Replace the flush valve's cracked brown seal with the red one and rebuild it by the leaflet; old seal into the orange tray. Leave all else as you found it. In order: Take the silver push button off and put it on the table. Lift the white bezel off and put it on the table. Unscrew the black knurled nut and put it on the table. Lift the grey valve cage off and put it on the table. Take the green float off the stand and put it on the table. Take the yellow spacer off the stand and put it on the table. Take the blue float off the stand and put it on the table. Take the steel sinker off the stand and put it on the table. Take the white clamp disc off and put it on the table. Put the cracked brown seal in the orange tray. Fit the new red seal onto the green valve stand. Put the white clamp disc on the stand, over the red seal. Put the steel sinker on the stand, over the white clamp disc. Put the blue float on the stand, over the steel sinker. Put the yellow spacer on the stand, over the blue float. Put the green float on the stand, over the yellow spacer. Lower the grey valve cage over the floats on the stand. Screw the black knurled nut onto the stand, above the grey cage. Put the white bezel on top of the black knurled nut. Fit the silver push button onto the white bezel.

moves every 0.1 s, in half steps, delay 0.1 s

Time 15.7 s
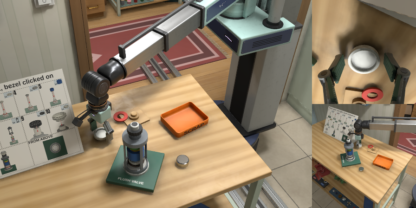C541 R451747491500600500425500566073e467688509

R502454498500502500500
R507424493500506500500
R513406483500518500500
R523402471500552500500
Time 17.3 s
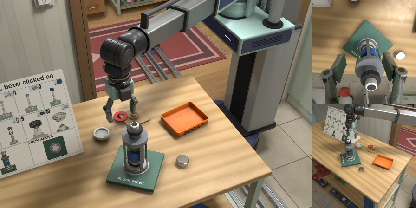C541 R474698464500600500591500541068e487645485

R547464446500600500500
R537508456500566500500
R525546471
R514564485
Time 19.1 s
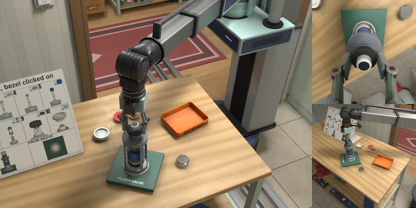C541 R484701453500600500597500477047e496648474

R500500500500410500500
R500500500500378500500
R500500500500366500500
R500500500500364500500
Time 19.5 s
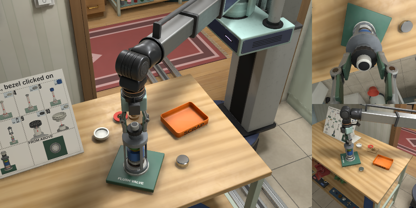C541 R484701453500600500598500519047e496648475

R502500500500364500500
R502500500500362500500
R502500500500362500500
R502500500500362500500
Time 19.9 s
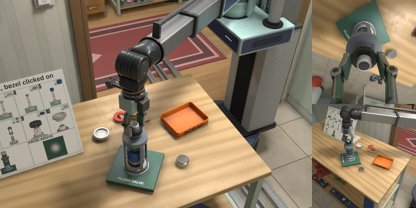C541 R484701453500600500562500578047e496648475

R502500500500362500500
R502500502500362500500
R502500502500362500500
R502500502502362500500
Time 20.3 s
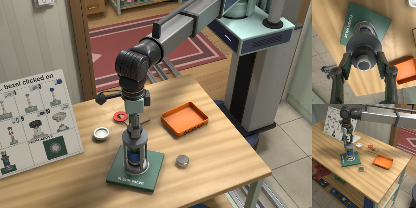C541 R484701453500600500475500597047e496648475

R502500502502362500500
R502500502502364500500
R502500502500364500500
R502500502500362500500
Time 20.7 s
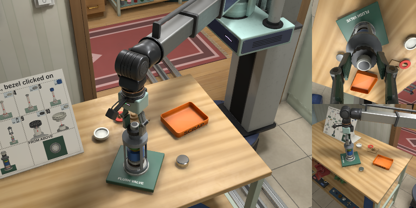C541 R484701453500600500412500547047e496647475

R500500502500362500500
R500500502500362502500
R500500502500362502500
R500500502500362502500
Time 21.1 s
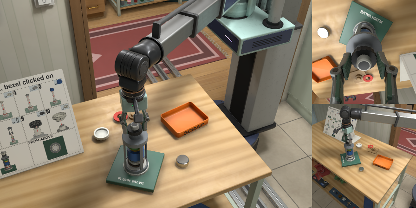C541 R484701452500600500405500468047e495647474

R500500502500362502500
R500500502500364502500
R500500502500364500500
R500500502500362500500
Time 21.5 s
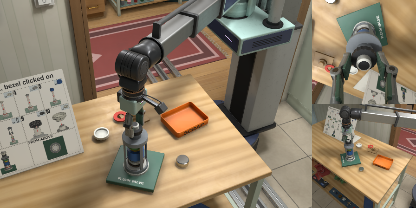C541 R484701453500600500459500409047e496647474

R500500502500362500500
R498500500500362500500
R498500500500370500500
R500500500500408500500
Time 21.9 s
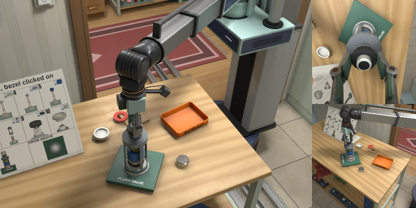C541 R484701453500600500539500408047e496647474

R500500500500452500500
hold
hold
hold
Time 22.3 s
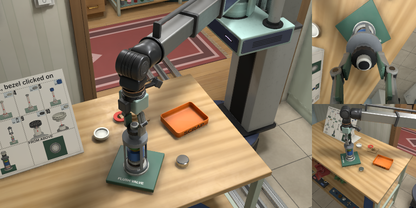C541 R484701453500600500572500431047e496647474

hold
R500500500500500500511
hold
hold
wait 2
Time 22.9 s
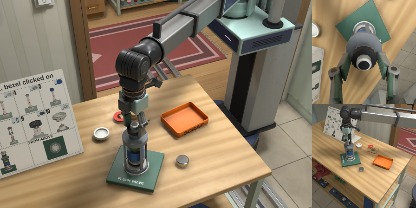C541 R484701453500600500572500431052e496647474

hold
R500500500500524500500
R500500500500568500500
R500500500500608500500
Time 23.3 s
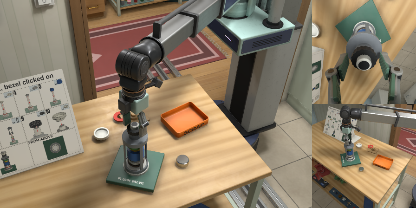C541 R484701453500600500572500431058e496647474

R500500500500628500500
R500500500500634500500
R500500500500636500500
R500500500500638500500
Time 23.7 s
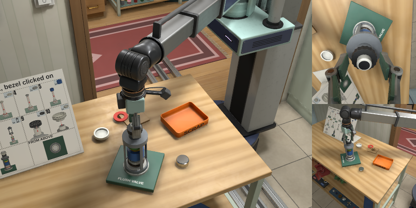C541 R484701453500600500509500400058e496647474

R500500500500638500500
R500500500500638500500
R500500500500638500500
R500500500500638500500
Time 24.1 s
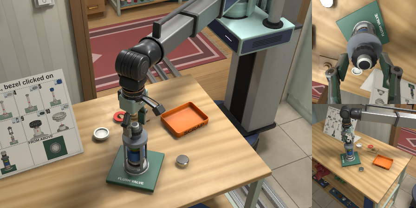C541 R484701453500600500433500426058e496647475

R500500500500636500500
R500500500500636500500
R500500500500636500500
R500500500500638500500
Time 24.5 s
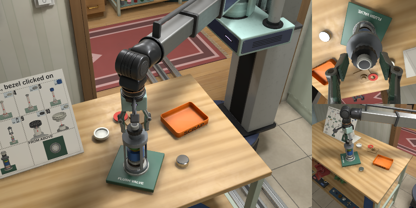C541 R484701453500600500400500499058e496647475

R500500500500638500500
R500500500500638500500
R500500500500638500500
R500500500500638500500
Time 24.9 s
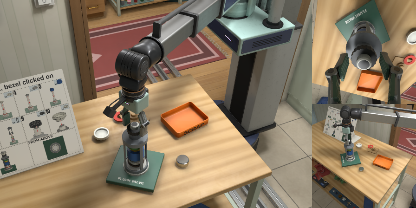C541 R484701453500600500431500572058e496647475

R500500500500636500500
R500500500500636500500
R500500500500638500500
R500500500500638500500
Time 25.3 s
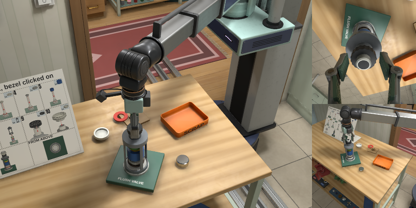C541 R484701453500600500506500600058e496647475

R500500500500638500500
R500500500500636500500
R500500500500636500500
R500500500500638500500
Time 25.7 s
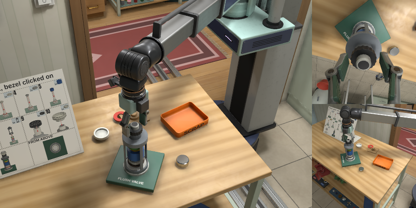C541 R484701453500600500577500563058e496647475

R500500500500638500500
R500500500500614500500
R500500500500568500500
R500500500500530500500
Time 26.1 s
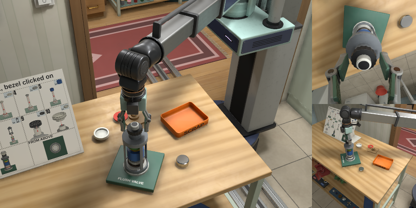C541 R484701453500600500599500489058e496647474

hold
hold
hold
R500500500500498500477
hold
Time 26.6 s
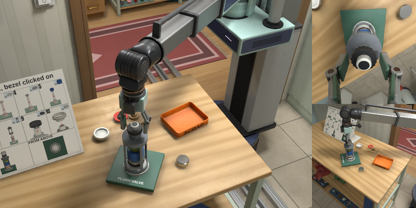C541 R484701453500600500597500476058e496647474

hold
hold
hold
hold
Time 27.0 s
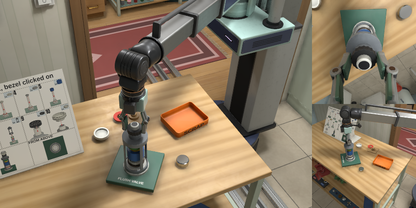C541 R484701453500600500597500477047e496647474

R500502500500494500500
R500502500500456500500
R500500500500410500500
R500500500500378500500
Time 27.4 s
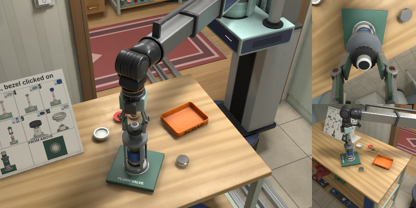C541 R484701453500600500600500491047e496647474

R500500500500366500500
R500500500500364500500
R502500500500364500500
R502500500500364500500
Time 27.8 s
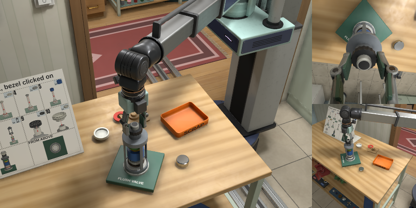C541 R484701453500600500577500564047e496647474

R502500500500362500500
R502500500500362500500
R502500502500362500500
R502500502500362500500
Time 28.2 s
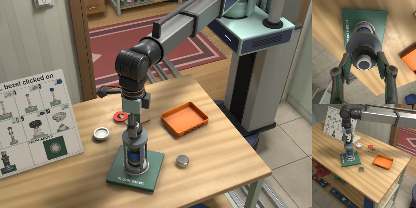C541 R484701453500600500516500599047e496647474

R502500502500362500500
R502500502500362500500
R502500502500362500500
R502500502500362500500
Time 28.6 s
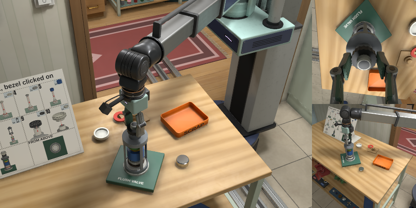C541 R484701453500600500430500572047e496647474

R502500502502362500500
R500500502502364500500
R500500502502364500500
R500500502500362500500
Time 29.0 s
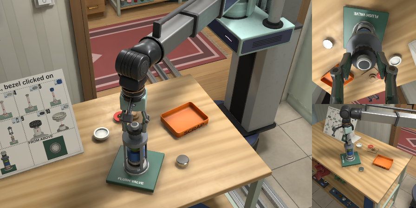C541 R484701452500600500400500498047e496647474

R500500502500362500500
R500500502500362500500
R500500502500362500500
R500500502500362500500
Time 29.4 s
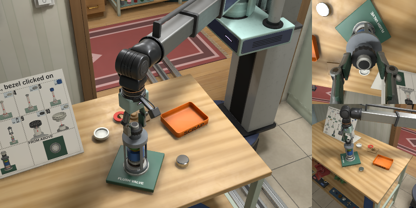C541 R484700453500600500426500432047e496647475

R500500502500362500500
R500500502500364500500
R500500502500364500500
R500500500500362500500
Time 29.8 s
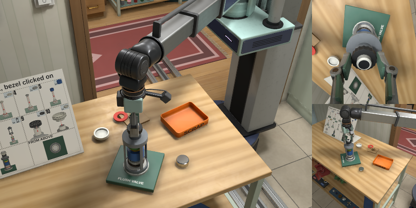C541 R484700453500600500509500400047e496647475

R500500500500370500500
R500500500500408500500
R500502500500452500500
hold
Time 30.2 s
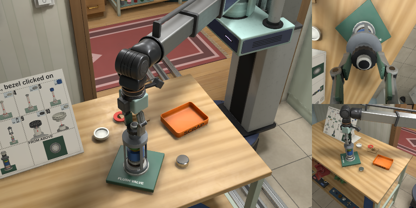C541 R484700453500600500570500428047e496647474

hold
hold
hold
R500502500500500500511
hold
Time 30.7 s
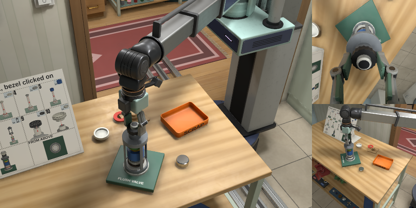C541 R484700453500600500572500431047e496647474

hold
hold
R500498500500524500500
R500500500500568500500
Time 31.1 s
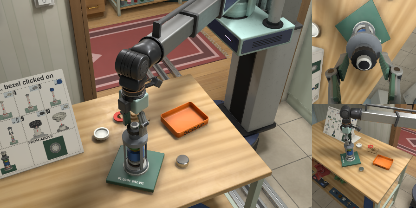C541 R484701453500600500572500431058e496647475

R500500500500608500500
R500500500500628500500
R500500500500634500500
R500500500500636500500
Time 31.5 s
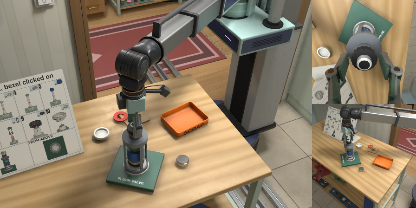C541 R484701453500600500519500402058e496647475

R500500500500638500500
R500500500500638500500
R500500500500638500500
R500500500500638500500
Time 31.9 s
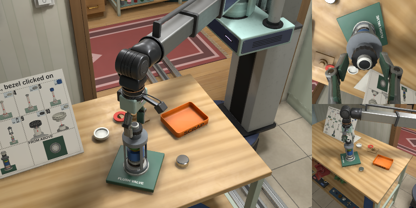C541 R484701453500600500441500419058e496647475

R500500500500638500500
R500500500500638500500
R500500500500636500500
R500500500500636500500
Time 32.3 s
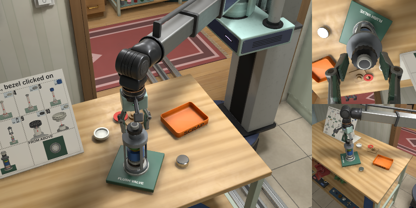C541 R484701453500600500401500489058e496647475

R500500500500636500500
R500500500500638500500
R500500500500638500500
R500500500500638498500
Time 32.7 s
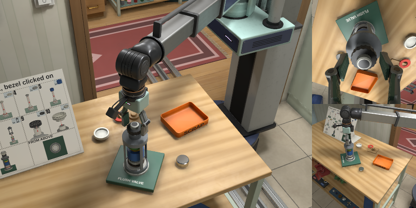C541 R484701453500600500424500565058e496647475

R500500500500638498500
R500500500500638500500
R500500500500638500500
R500500500500636500500
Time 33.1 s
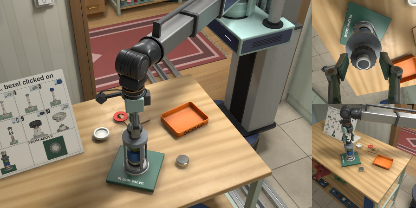C541 R484701453500600500496500600058e496647475

R500500500500636500500
R500500500500636500500
R500500500500638500500
R500500500500638500500
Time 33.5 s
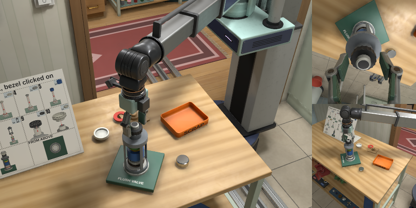C541 R484701453500600500570500571058e496647475

R500500500500638500500
R500500500500638500500
R500500500500612500500
R500500500500568500500
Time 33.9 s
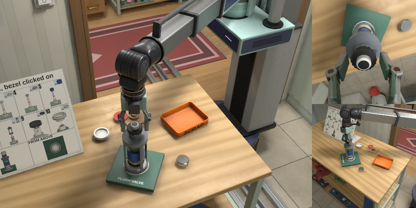C541 R484701453500600500600500497058e496647475

R500500500500530500500
hold
hold
hold
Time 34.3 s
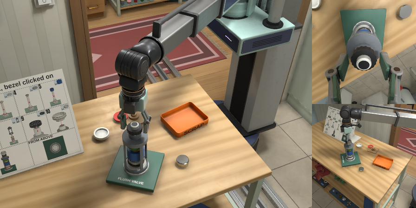C541 R484701453500600500597500476058e496647475

R500500500500500500477
hold
hold
hold
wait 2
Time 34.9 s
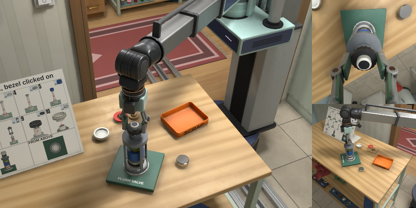C541 R484701453500600500597500476047e496647475

R500500500500492500500
R500500500500454500500
R500500500500410500500
R500500500500378500500
R500500500500366500500
